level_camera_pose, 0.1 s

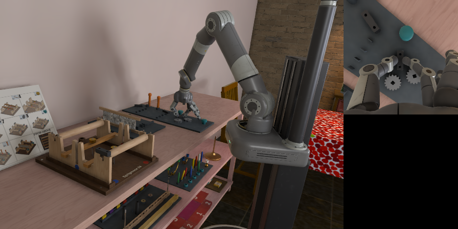R 98 508 1615, -3 94 34, 100 0 8, 10, tips 0 -19 176, 30 115 164, 0 14 177, -30 116 164. Base. Camera 543, 3 30 95, 100 -9 0
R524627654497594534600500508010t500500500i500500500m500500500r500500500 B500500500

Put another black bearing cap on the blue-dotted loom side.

R523622651497594534600500510000t500527487i500492505m500464479r500492505
